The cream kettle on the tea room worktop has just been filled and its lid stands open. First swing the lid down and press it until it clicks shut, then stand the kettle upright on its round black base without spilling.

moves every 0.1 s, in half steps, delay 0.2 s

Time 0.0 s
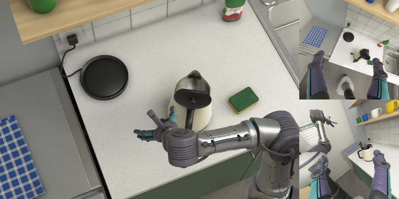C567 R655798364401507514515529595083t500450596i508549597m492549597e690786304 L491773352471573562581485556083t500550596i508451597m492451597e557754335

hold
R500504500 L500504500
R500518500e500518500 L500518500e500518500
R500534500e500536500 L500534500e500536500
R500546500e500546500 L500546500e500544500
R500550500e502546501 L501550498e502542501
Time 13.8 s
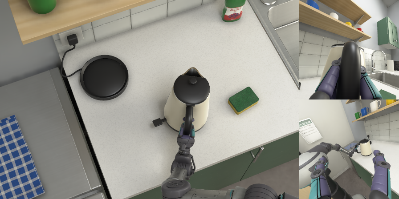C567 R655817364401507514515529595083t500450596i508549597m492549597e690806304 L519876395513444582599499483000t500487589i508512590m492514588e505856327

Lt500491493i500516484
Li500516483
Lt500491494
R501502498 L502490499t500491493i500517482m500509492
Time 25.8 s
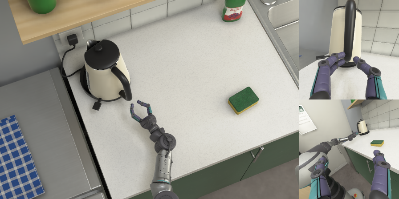C567 R655872364401507514515529595083t500450596i508549597m492549597e690861303 L476900417444491582583500556008t500509595i508490596m492490596e500894327

L499500502t500502501i500499501m500499501
L493502508
L487504517500502500500i500494502
L486504519
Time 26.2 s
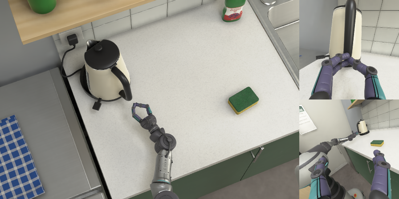C567 R655872364401507514515529595083t500450596i508549597m492549597e690861303 L476900417444491582583500556000t500505594i508494595m492494595e500894328

L488502517
L489502515
L487500515
L488500517
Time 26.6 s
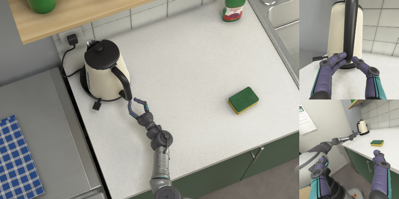C567 R655872364401507514515529595083t500450596i508549597m492549597e690861303 L473901421445491583583500556010t500511596i508489597m492490597e501892332

L488500519i500501500
L488500519
L487500517
L487500517
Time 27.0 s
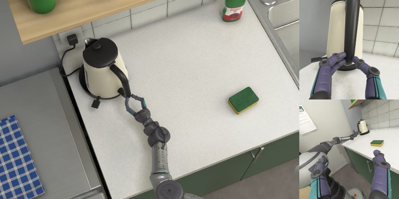C567 R655872364401507514515529595083t500450596i508549597m492549597e690861303 L471901425445491583583500555011t500511596i508489597m492490597e503891337

L489500515
L493498510
L497498503i500501501
hold
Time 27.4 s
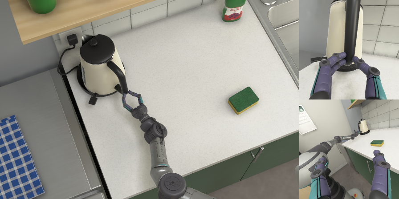C567 R655872364401507514515529595083t500450596i508549597m492549597e690861303 L469901428445491583583500555011t500511596i508489597m492490597e504889341

hold
Li500502500
Li500501499
L502498499t500501500i500500499m500499500
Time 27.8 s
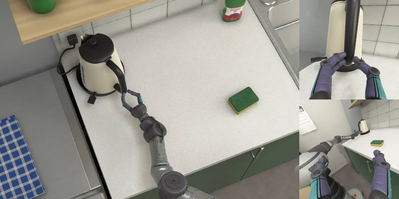C567 R655872364401507514515529595083t500450596i508549597m492549597e690861303 L468901428445491583583500556010t500511596i508489598m492489597e504889341

L510492486t500504500i500496499m500496500
L521486473t500508500i500491499m500492500
L534476458t500510500i500489500m500490500
L543470448t500511500i500488500m500488500
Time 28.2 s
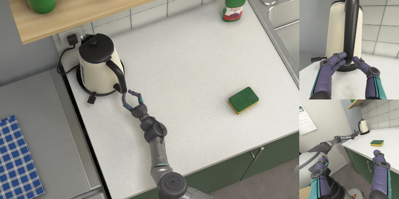C567 R655872364401507514515529595083t500450596i508549597m492549597e690861303 L470900426445491583583500556014t500513596i508488597m492488597e503891336

L543466446t500512500i500488501m500488500e484502441
L540470450t500512500i500488500m500488500e488486450
L533478460t500512500i500488500m500488500e492484464
L525484474e495484475
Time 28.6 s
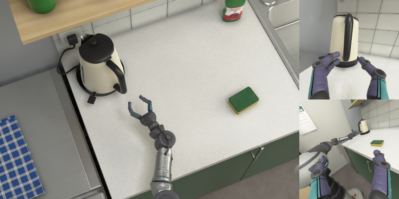C567 R655872364401507514515529595083t500450596i508549597m492549597e690861303 L478894416445491583583500556040t500526596i508475597m492475597e499892324

L512490487e497484489
hold
L500500500
hold
